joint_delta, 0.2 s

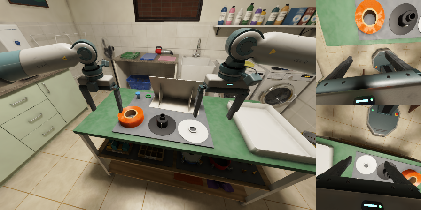R joints 111 43 -87 119 -68 97 -103, 486 -192 293, 0 0 -100, 0 100 0, 128. L joints 111 54 -94 114 -74 97 -119, 524 291 260, 0 0 -100, 0 -100 0, 128. Torso joints 701. Base. Camera 140 6 599, 79 7 -61, 9 -100 0

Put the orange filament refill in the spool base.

L500499500500500500500500 B523549448
